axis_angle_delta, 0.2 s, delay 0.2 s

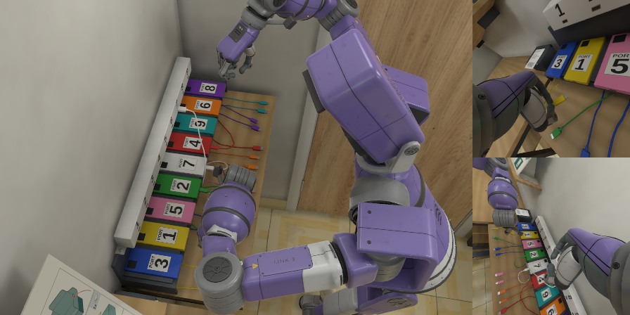R 398 -225 1264, 0 0 -100, 70 71 -1, 4, tips 18 33 107, 18 61 108, 6 44 74, -10 40 66. L 402 92 948, -9 1 -100, -56 -83 5, 0, tips 18 -37 106, 19 -52 107, 7 -45 63, -11 -43 56. Base. Camera 256 595 2078, 10 -57 -82, -98 -17 0

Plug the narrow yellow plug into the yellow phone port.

right position: 0.0 0.0 -0.1; rotation: 0.36 0.93 -0.04 0.1; gripper: 0.4; thumb: 0.0 0.0 0.0; index: 0.0 0.0 0.0; middle: 0.0 -0.1 0.0; ring: 0.0 0.0 0.0
left position: 0.6 -0.7 -2.7; rotation: 0.01 0.04 1.00 25.2; gripper: 0.0; thumb: 0.1 -0.6 -0.3; index: 0.1 0.6 -0.3; middle: 0.0 0.0 0.0; ring: 0.0 0.0 0.0
base: 0.0 0.0 0.0
